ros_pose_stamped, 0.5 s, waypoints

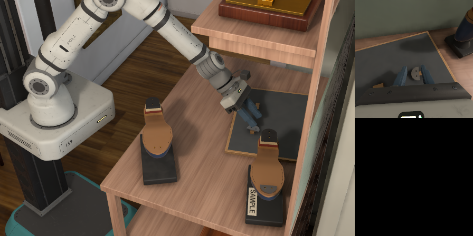R 669 318 57, 68 13 -72, 19 -98 0, 37. Camera 1234 -748 1073, -49 59 -65, 79 62 -3
pose: {position: {x: 0.6690, y: 0.3179, z: 0.0572}, orientation: {x: -0.922, y: -0.090, z: -0.375, w: 0.036}}
gripper: {position: 0.0369}

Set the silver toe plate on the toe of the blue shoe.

pose: {position: {x: 0.6687, y: 0.3159, z: 0.0311}, orientation: {x: -0.922, y: -0.094, z: -0.374, w: 0.035}}
